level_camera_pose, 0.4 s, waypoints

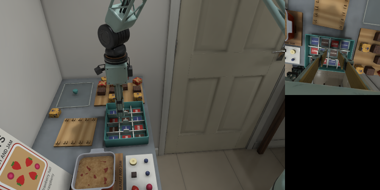R -99 582 691, 1 100 -1, -10 1 100, 50. Camera 677, 0 59 81, 100 0 0
R475645423501600499490501600050

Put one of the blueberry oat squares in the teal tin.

R461647462500600500493500600050
